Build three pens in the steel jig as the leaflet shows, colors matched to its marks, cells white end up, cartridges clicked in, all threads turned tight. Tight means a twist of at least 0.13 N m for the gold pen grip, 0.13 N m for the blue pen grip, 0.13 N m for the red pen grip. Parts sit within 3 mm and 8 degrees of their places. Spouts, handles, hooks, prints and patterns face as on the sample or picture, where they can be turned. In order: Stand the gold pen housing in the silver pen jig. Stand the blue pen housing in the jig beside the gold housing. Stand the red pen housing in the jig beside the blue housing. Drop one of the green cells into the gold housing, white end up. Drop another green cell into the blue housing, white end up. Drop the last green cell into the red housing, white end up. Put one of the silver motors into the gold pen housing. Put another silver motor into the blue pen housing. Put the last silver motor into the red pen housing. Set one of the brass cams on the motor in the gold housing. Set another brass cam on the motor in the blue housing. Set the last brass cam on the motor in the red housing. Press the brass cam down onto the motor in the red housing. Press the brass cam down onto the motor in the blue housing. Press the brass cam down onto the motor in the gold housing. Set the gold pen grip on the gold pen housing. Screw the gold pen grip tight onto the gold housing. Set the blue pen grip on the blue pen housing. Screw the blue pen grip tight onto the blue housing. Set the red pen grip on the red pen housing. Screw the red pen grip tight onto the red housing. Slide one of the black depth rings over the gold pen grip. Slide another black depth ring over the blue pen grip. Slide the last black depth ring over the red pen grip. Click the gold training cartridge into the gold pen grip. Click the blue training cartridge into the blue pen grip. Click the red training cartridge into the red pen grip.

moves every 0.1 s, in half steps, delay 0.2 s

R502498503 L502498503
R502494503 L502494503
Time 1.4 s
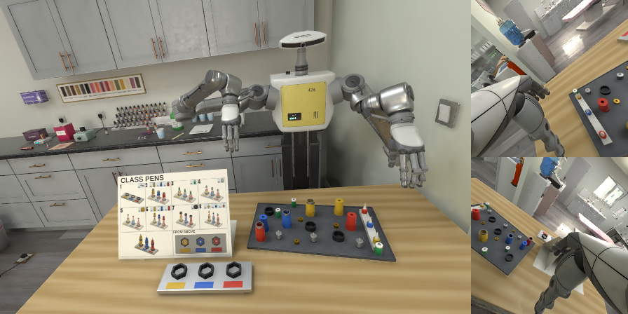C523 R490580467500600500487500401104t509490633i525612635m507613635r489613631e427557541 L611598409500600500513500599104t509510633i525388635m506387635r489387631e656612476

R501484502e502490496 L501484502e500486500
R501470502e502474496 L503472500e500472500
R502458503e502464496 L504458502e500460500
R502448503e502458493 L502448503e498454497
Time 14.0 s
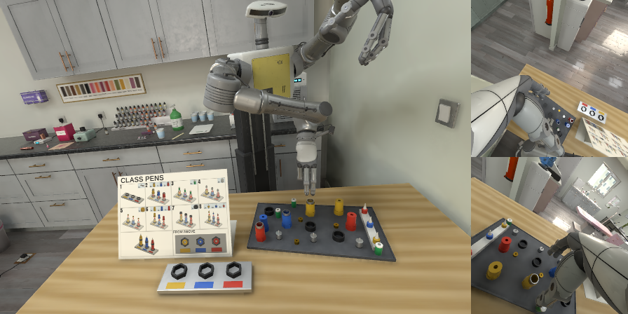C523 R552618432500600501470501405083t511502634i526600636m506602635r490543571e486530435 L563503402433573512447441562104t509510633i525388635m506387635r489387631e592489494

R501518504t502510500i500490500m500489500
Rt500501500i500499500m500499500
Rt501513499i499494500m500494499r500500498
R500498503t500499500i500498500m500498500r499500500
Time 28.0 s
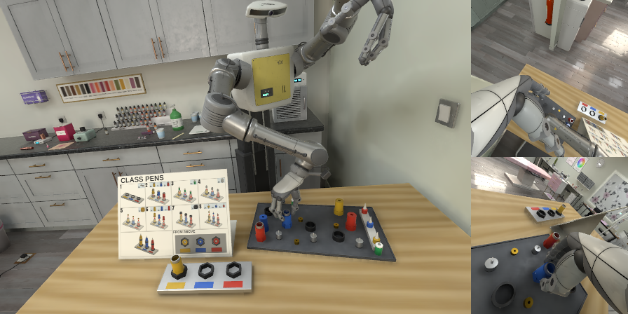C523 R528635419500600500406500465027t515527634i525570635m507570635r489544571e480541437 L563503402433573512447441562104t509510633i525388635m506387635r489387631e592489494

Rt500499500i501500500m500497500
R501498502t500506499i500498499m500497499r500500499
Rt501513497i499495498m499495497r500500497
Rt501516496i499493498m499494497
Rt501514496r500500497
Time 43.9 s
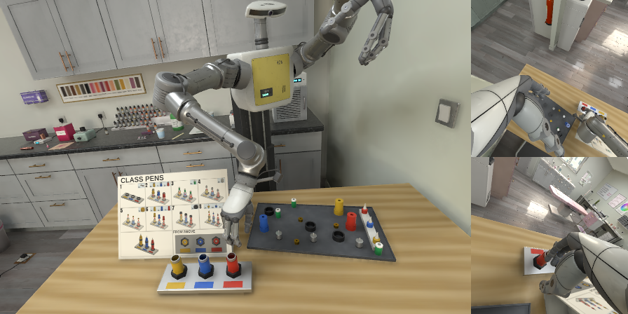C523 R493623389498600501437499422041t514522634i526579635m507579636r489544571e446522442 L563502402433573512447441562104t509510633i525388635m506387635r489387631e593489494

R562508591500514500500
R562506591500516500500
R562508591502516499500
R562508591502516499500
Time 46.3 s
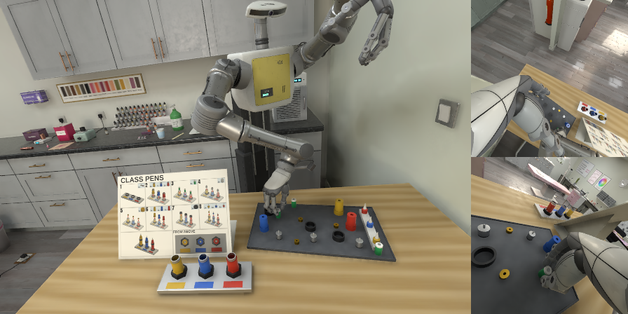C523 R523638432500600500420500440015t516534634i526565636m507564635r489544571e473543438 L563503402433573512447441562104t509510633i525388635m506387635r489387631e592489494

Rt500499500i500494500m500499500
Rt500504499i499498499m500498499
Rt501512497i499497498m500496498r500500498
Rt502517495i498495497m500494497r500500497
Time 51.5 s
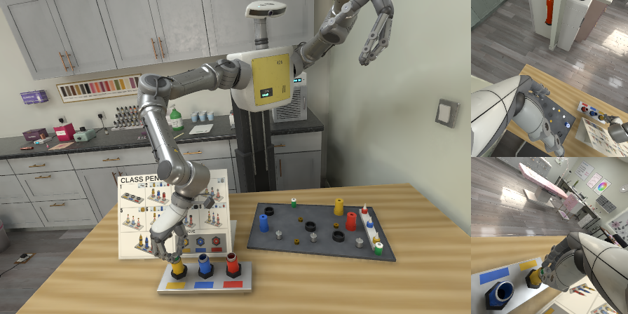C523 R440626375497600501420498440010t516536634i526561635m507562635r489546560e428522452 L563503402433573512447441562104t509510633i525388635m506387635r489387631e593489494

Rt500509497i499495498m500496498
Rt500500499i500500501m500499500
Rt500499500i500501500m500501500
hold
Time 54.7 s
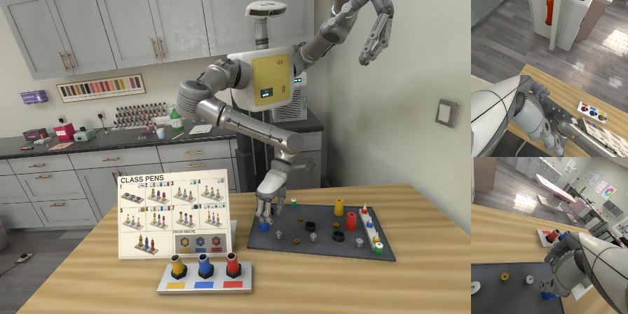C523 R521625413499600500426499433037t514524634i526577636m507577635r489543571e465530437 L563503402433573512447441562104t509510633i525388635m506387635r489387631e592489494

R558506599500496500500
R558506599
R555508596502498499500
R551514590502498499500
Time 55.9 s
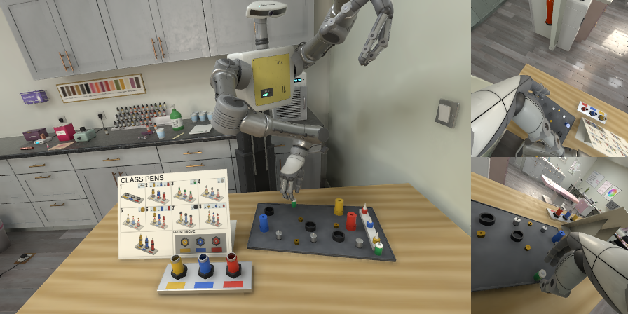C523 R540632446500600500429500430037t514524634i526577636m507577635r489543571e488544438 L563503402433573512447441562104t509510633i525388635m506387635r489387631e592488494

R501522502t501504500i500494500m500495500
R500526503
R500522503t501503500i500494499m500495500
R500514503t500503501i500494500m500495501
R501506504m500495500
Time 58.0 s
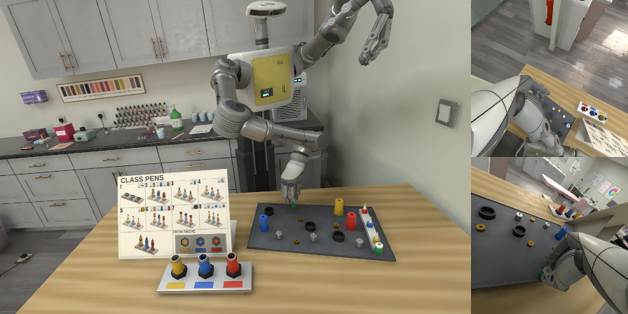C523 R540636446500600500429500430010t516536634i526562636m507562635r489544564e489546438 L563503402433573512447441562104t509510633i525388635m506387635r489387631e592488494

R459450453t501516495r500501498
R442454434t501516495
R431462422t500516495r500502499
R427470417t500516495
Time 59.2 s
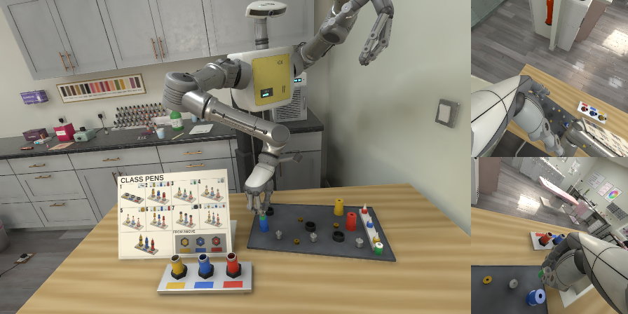C523 R503617402500600500429500430010t516536634i526562636m507562635r489547560e449520441 L563503402433573512447441562104t509510633i525388635m506387635r489387631e592489494

R415478434t500516495
R412476437t500516494
R406478443t499516494
R404484450t499516495i498490496
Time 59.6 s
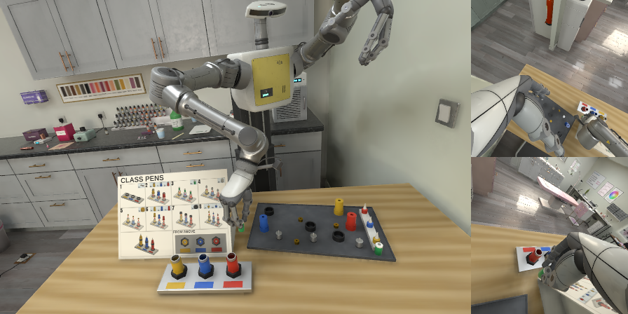C523 R485613387500600501429500430010t516536634i526562636m507562635r489547560e439516446 L563503401433573512447441562104t509510633i525388635m506387635r489387631e592489494

R409504459t499516495
R423524468t499516495
R454536482t499517495i498491497
R482534493t499517495
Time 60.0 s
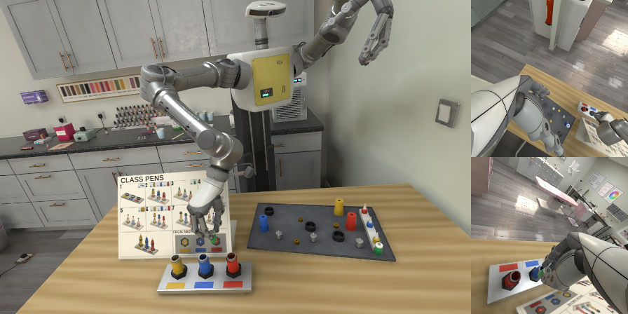C523 R465612376500600500429500430010t516535634i526561635m507562635r489547560e432516449 L563502402433573512447441562104t509510633i525388635m506387635r489387631e593489494

R498520501t499517495
Rt499516494
Rt499516494
R501498504t499516494
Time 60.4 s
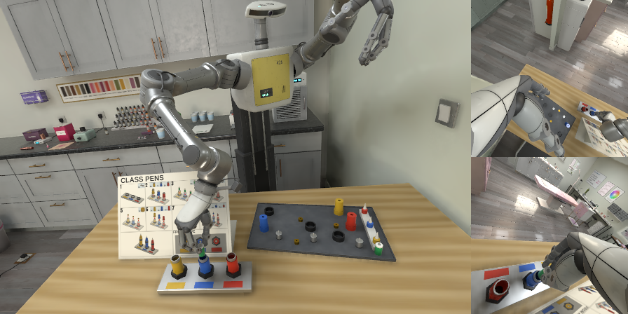C523 R461618374500600500429500430010t516536634i526561636m507562635r489547560e433519449 L563503401433573512447441561104t509510633i525388635m506387635r489387631e593489494

Rt499516495
R500502503499500496500t499516495m500494497
R498504501500500493500t499516495
R497506502t499516495
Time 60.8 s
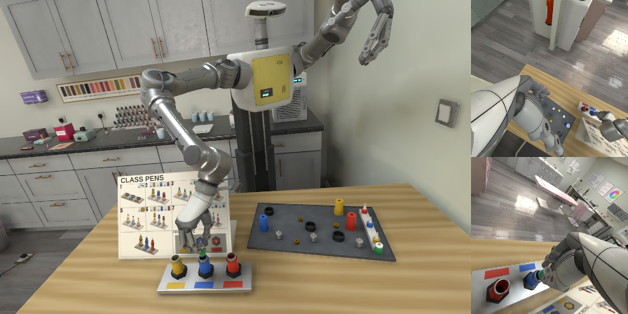C523 R461619374501600500429501430010t516536634i526561636m507562635r489547560e433519449 L563503402433573512447441562104t509510633i525388635m506387635r489387631e592489494

R501508504t498516495
R501514504t498516495
R502520503t498516495
R501520504t498516495
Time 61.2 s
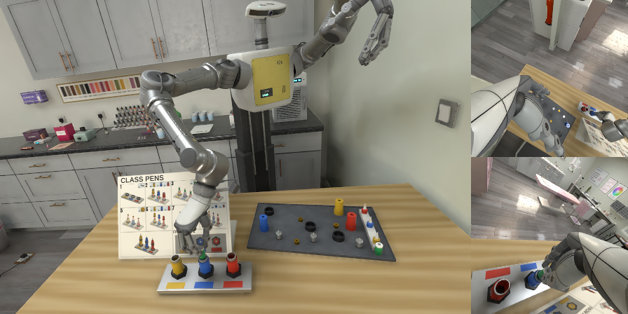C523 R461621374503600500429502430010t516536634i526561636m507562635r489547560e432520449 L563503402433573512447441562104t509510633i525388635m506387635r489387631e593489494

R501516504499500498500t498516495
R500508503t498516495
Rt498516495
Rt498516495
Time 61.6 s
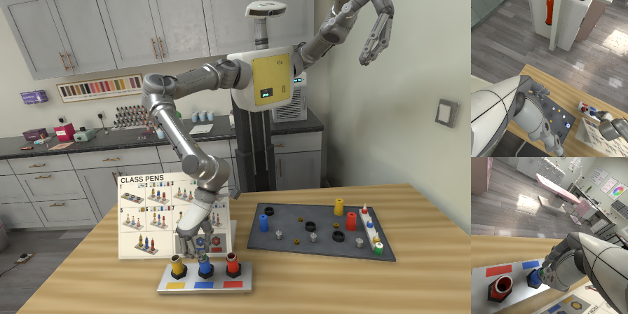C523 R461625374504600500429502430010t516536634i526561636m507562635r489547560e433523449 L563503401433573512447441561104t509510633i525388635m506387635r489387631e593489494

Rt498516495
Rt498512496i499493497m500495498
Rt499504499i500498499m500498499
Rt500499500i500501500m500501500
hold
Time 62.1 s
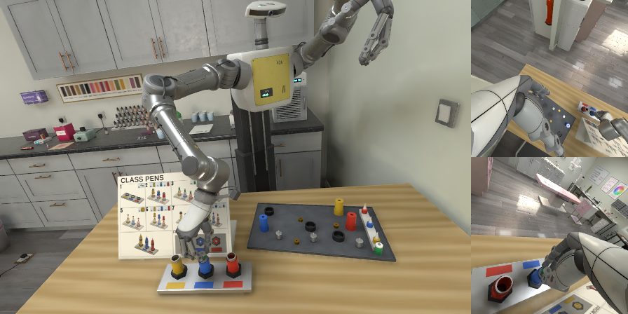C523 R461625374504600500429502430010t516535634i526561635m507562635r489547560e433523449 L563503402433573512447441562104t509510633i525388635m506387635r489387631e593489494

Ri499501500m500501500
Rt500499500i500501500m500501500
Rt500497500i500503500m500503500
Rt499493500i500509500m500509500r500499503
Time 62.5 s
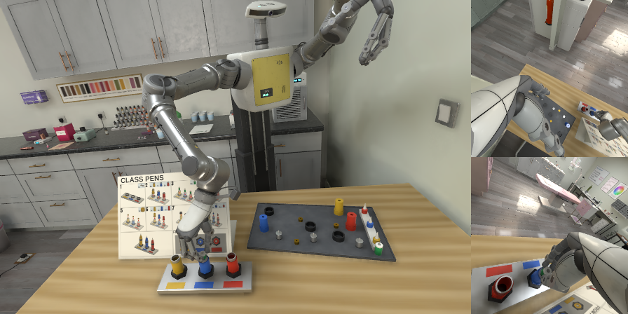C523 R461625374504600500429502430014t516534634i526563636m507564635r489547560e433523449 L563503402433573512447441562104t509510633i525388635m506387635r489387631e593489494

Rt499491500i500513500m500512500r500497506
Rt499492500i500511500m500510500r500497507
Rt499496500r500498507
Rt500499500
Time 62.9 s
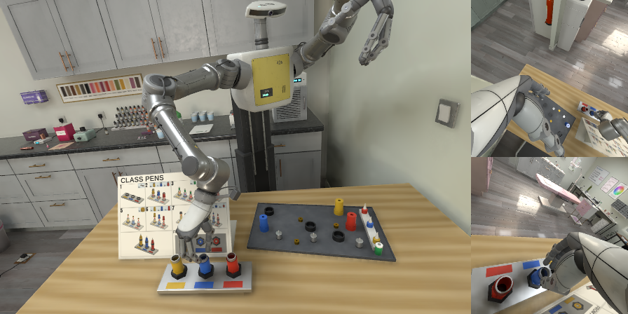C523 R461625374504600500429502430032t514526634i526574636m507574635r489545565e433523449 L563503402433573512447441562104t509510633i525388635m506387635r489387631e593489494

R502494503t500501500r500500503
R508482504
R521470504500496500500e512488493
R550472507500484500500
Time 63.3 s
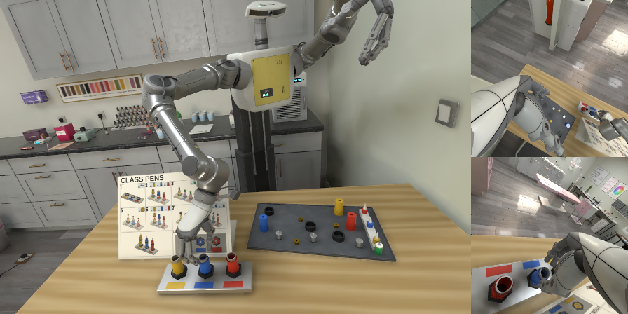C523 R461625374504600500429502430037t514524634i526577636m507577635r489543570e433522449 L563503402433573512447441562104t509510633i525388635m506387635r489387631e593489494

R582480508498472501500
R600490509500466503500
R607498509500466500500
R610504509500464500500
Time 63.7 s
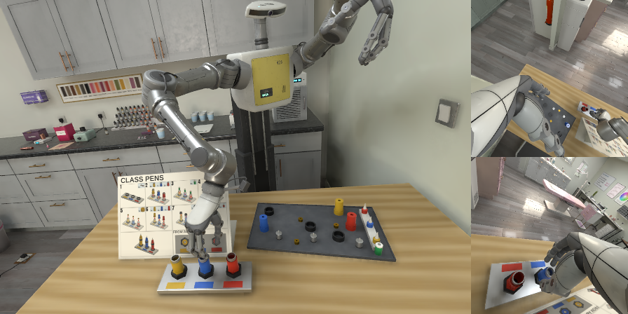C523 R473620375503600499439501421037t514524634i526577636m507577635r489544571e437520447 L563503402433573512447441562104t509510633i525388635m506387635r489387631e593489494

R610504509500464500500
R608504511498464501500
R610504512498462501500
R608502511499462498500
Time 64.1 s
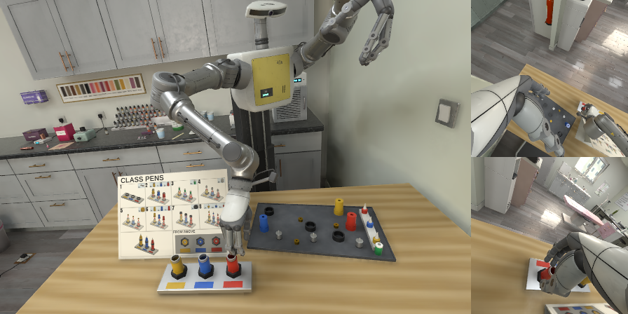C523 R496622376502600501462502408037t514524634i526577636m507577635r489544571e446523442 L563503401433573512447441562104t509510633i525388635m506387635r489387631e593489494

R610502509499464498500
R610504509500464500500
R610504509500464500500
R610502509497464500500e571516484
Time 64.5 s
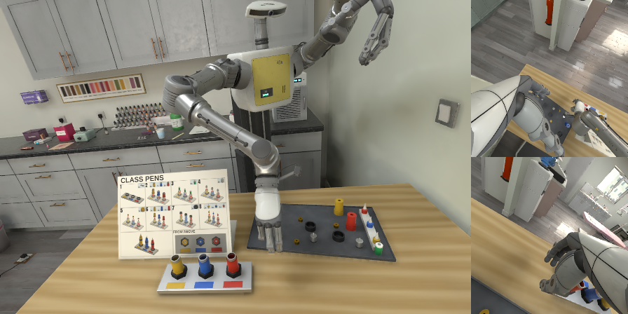C523 R519623377502600501488501401037t514524634i526577636m507577635r489544571e457526438 L563503402433573512447441562104t509510633i525388635m506387635r489387631e592489494

R608502511497464500500
R608504511500464500500
R608504511500464500500
R608504511499462498500
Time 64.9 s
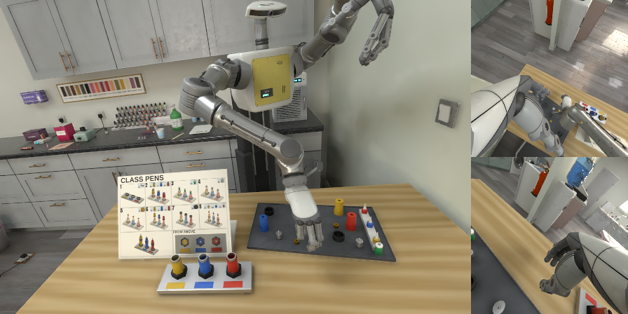C523 R542624378501600501514501401037t514524634i526577636m507577635r489544571e471529435 L563503401433573512447441562104t509510633i525388635m506387635r489387631e592488494

R608504511499462498500
R608504511497464500500
R607504509497466500500
R600510509499466498500
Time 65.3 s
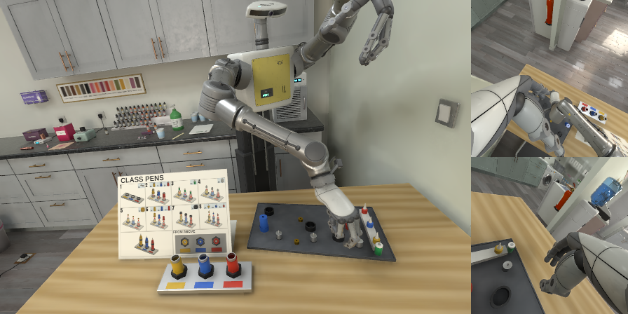C523 R565626380500600501541501409037t514524634i526577636m507577635r489544571e487534435 L563503401433573512447441562104t509510633i525388635m506387635r489387631e592488494

R587518509499470498500
R558524506499480498500
R529524505
R508514504499498498500
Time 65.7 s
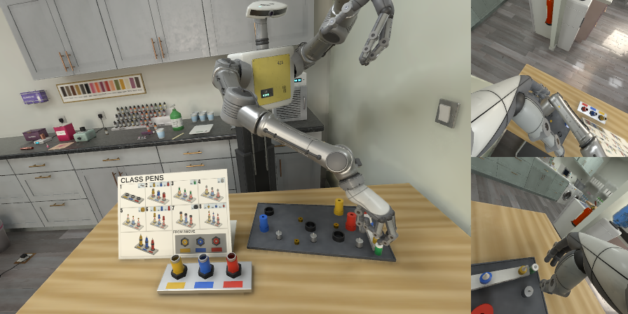C523 R586630381499600501561501421037t514524634i526577636m507577635r489544571e501542438 L563503402433573512447441562104t509510633i525388635m506387635r489387631e592488494

hold
hold
R499498506
hold
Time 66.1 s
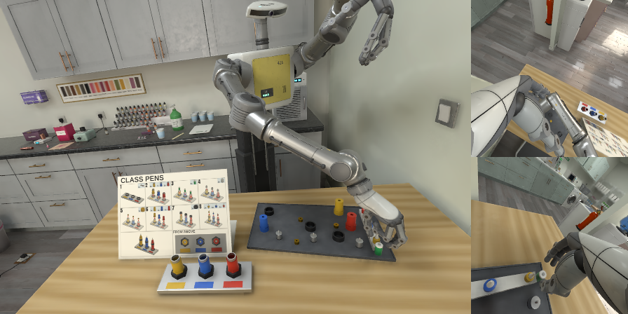C523 R587632381500600501562500422037t514524634i526577636m507577635r489544571e502544439 L563503401433573512447441562104t509510633i525388635m506387635r489387631e592488494

hold
hold
R498496507
hold
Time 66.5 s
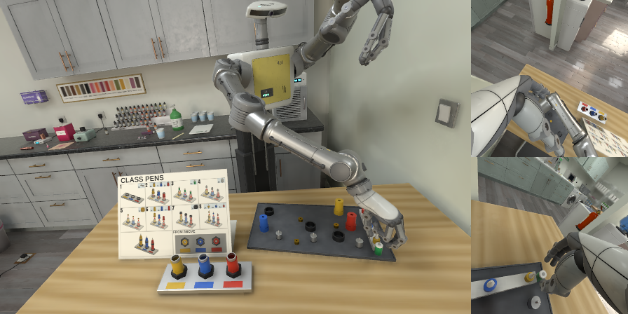C523 R588632381500600501562500422037t514524634i526577636m507577635r489544571e503544439 L563503402433573512447441562104t509510633i525388635m506387635r489387631e592488494

hold
hold
hold
R501510504t501503500i500495500m500497500
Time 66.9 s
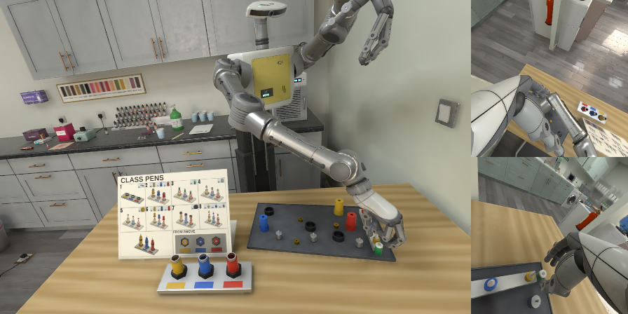C523 R587632381500600501562500422037t514524634i526577636m507577635r489544571e502544439 L563503402433573512447441562104t509510633i525388635m506387635r489387631e592488494

R500522503t501505500i500494500m500495500
R498526504i500494500
R499518506t501504500i500494500m500495500
R499512506t501504500i500494500m500495500
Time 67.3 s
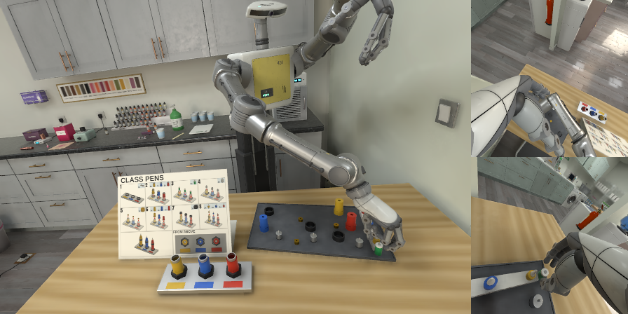C523 R587636381500600501562501422028t515529634i526572636m507573635r489544571e504547440 L563503402433573512447441562104t509510633i525388635m506387635r489387631e592488494

R501506504i500494499m500495500
Rt501504500i500493499m500495500
Rt501504500i500494500m500495500
R499496506m500495500
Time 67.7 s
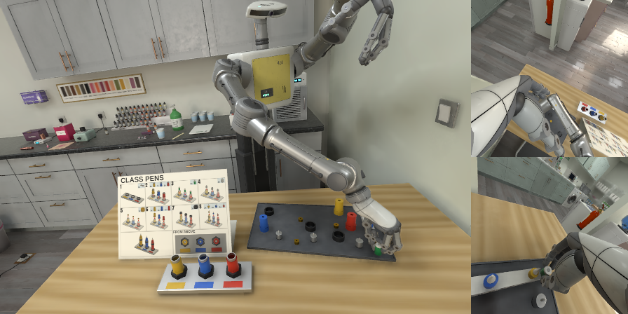C523 R587638381500600501562500422015t516533634i526563635m507566635r489544571e504549441 L563503402433573512447441562104t509510633i525388635m506387635r489387631e592488494

Rt500499500i499499500m500495500
Rt500503499i499498499m500499499
Rt501511497i499495498m499497498r500500498
Rt501514496i499494498m499496498r500500497
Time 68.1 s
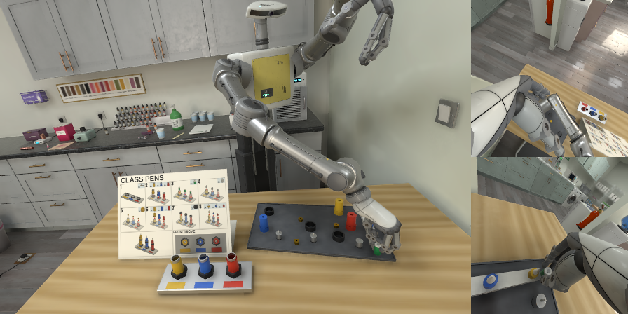C523 R587638381500600501562500422013t516533634i526561635m507563636r489544571e504549441 L563503402433573512447441562104t509510633i525388635m506387635r489387631e592488494

Rt501512497r500500497
Rt501511497i499494498m500495498r500500497
Rt501511497r500500497
Rt500512497i498493498r500500497
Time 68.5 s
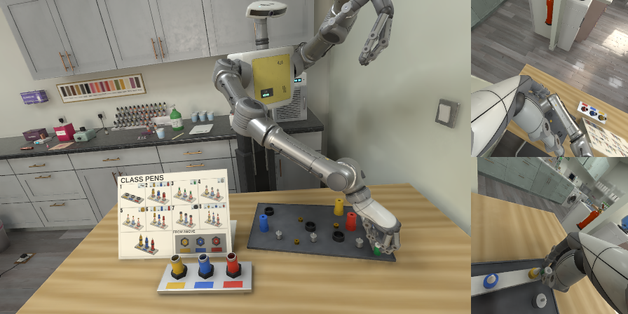C523 R587638381500600501562500422011t516536634i526561635m506563635r489544567e504549441 L563503402433573512447441562104t509510633i525388635m506387635r489387631e592488494

R499494506t500512496m500494497r500501497
R498486507t500512496r500501497
R494474505t500513496r500501497
R477466503500506500500t500513496i499493497
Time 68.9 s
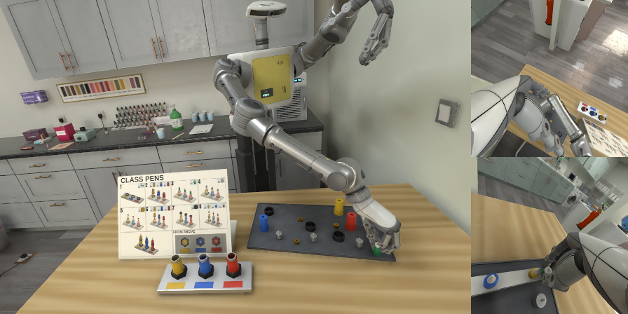C523 R587637381500600500562500422010t516535634i525561636m507563635r489545563e504548441 L563503401433573512447441562104t509510633i525388635m506387635r489387631e592488494

R456464501500514500500t500514496r500501498
R430466500500524500500t500515495i499492497m499493497
R410470498500530500500t500516495i498492497r500502499
R399472496501532502500t500516495
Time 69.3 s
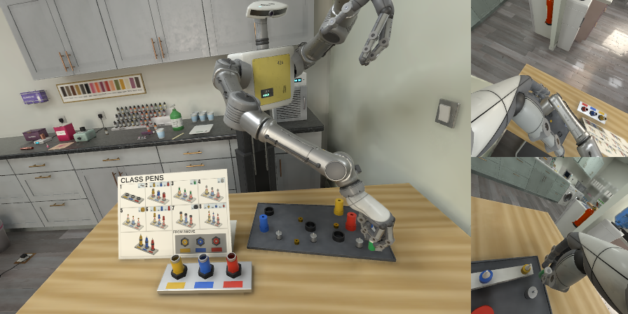C523 R578631380501600500554500416010t516536634i526560635m507563635r489546561e495540437 L563503401433573512447441562104t509510633i525388635m506387635r489387631e592488494

R395476497501534502500t500516495
R395478497501534502500t500515495
R395480497501534502500t500515495
R394478495501534502500t500515495
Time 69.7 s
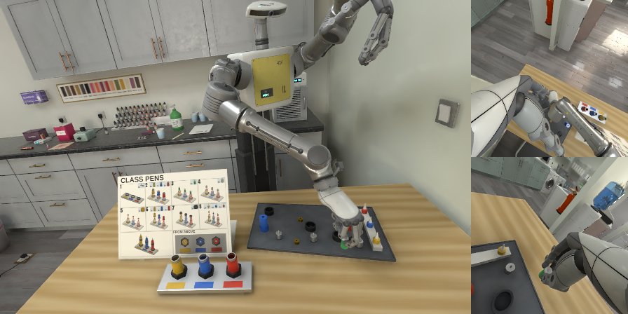C523 R557626379501600500533500405010t516536634i526560635m506563635r489547560e479531435 L563503402433573512447441562104t509510633i525388635m506387635r489387631e592488494

R394478495500534503500t500515495
R392478497501536502500t500515495
R392480497501536502500t499515495
R392480494501534502500t499515495
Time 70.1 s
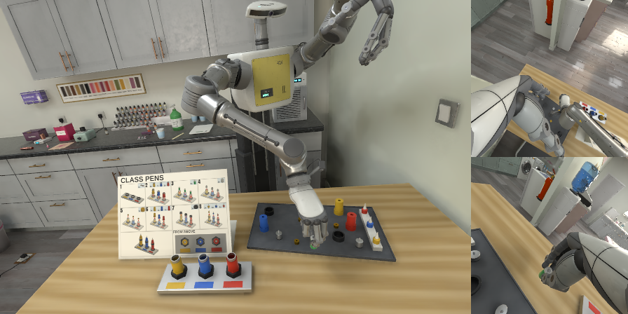C523 R531622377501600500505500400010t516536634i526560635m506563635r489547560e465525436 L563503402433573512447441562104t509510633i525388635m506387635r489387631e592488494

R394480495501534502500t499515495
R394478495501534502500t499515495
R395478494501534502500t499515495
R395478494501534502500t499515495
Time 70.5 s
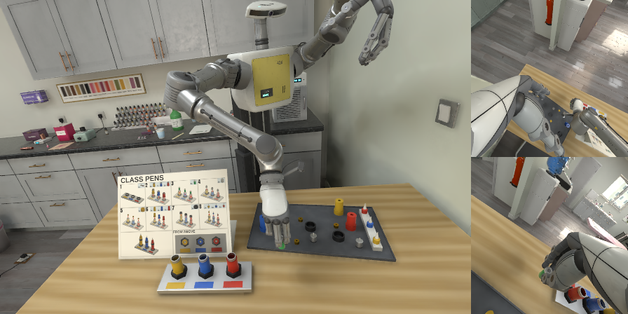C523 R512618375501600500483500401010t516536634i526560635m506563635r489547560e452521440 L563503401433573512447441562104t509510633i525388635m506387635r489387631e592488494

R396480496501534502500t499515495
R404488495500532503500t499515495
R412498497500528503500t498515495
R442510499501518502500t498515495
